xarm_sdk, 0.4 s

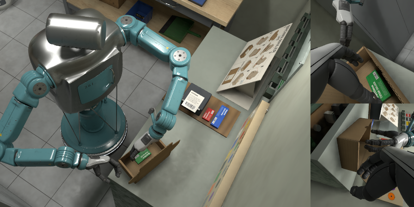R 540 -217 937, 81 0 -59, 6 100 7, 30, tips 15 24 124, 21 69 126, 4 69 125. L 526 -41 931, 1 0 -100, 2 100 0, 91, tips 15 6 125, 21 -98 126, 3 -101 125. Base. Camera 829 -365 2209, -30 36 -88, 67 74 8
right.set_servo_cartesian([540.2, -216.6, 937.3, 173.1, 53.8, 171.2])
right.set_gripper_position(261)
right.move_thumb(15.1, 24.3, 124.2)
right.move_index(21.0, 68.8, 125.6)
right.move_middle(4.3, 68.9, 125.4)
left.set_servo_cartesian([526.3, -40.6, 930.6, 179.7, 0.6, 178.6])
left.set_gripper_position(802)
left.move_thumb(14.9, 6.0, 124.6)
left.move_index(21.1, -98.5, 125.6)
left.move_middle(3.4, -100.8, 125.4)
base.move(0.0, 0.0, 0.0)

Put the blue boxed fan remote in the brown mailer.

right.set_servo_cartesian([540.3, -216.5, 937.3, 173.1, 53.8, 171.2])
right.set_gripper_position(263)
right.move_thumb(15.3, 24.1, 124.2)
right.move_middle(4.3, 69.0, 125.4)
left.set_servo_cartesian([525.5, -40.0, 939.5, 179.7, 0.5, 178.6])
left.set_gripper_position(809)
left.move_thumb(15.0, 6.5, 124.6)
left.move_index(21.1, -100.2, 125.2)
left.move_middle(4.4, -100.8, 125.4)
base.move(-0.1, -0.1, 0.0)
